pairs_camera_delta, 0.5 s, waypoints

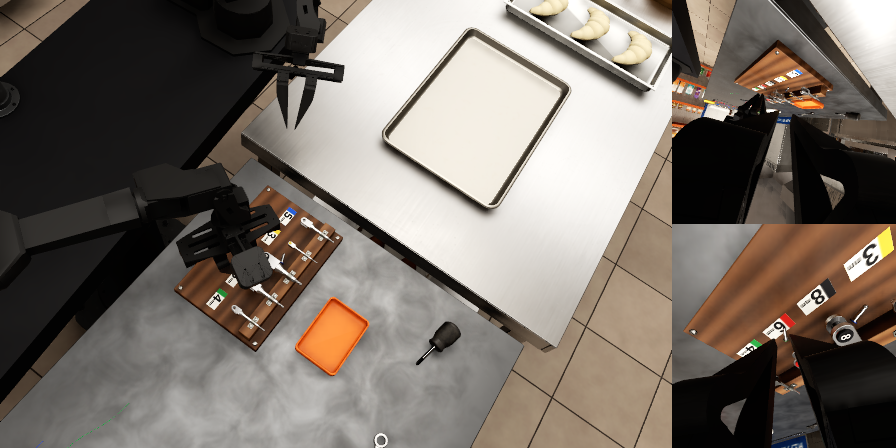R -160 71 897, -2 61 80, 87 -38 31, 14. L -75 -172 936, -14 98 13, 99 13 9, 12. Camera 909, 13 -42 -90

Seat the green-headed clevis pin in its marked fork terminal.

R: position x=+1 y=+5 z=+7 rotation rx=-3.5 ry=+3.1 rz=+3.3 | L: position x=+0 y=+0 z=+0 rotation rx=+0.0 ry=+0.0 rz=+0.1
